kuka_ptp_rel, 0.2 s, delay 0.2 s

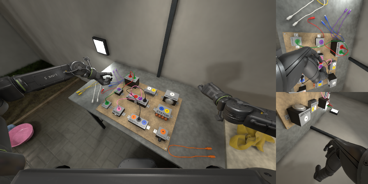R joints 37 97 -63 135 -12 -44 28, 473 -400 236, 67 -64 -38, 69 72 0, 32, tips 12 9 91, 13 70 92, 6 37 62, -8 34 55, -17 33 50. L joints 89 57 -100 95 -67 41 -51, 584 162 227, 32 -93 -19, -11 -24 97, 7, tips 14 -26 91, 15 -53 92, 5 -37 62, -8 -34 56, -18 -33 50. Torso joints 821. Base. Head 0 50. Camera 130 -1 622, 64 0 -77, 0 -100 0

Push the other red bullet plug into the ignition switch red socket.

R: PTP_REL {A1 0.11, A2 0.18, A3 0.18, A4 0.11, A5 0.39, A6 0.09, A7 -0.19}
L: PTP_REL {A1 6.10, A2 -3.38, A3 -6.88, A4 -0.94, A5 -12.40, A6 6.33, A7 4.30}
L: GRIP(7.3)
SET_torso({t1 -1.6})
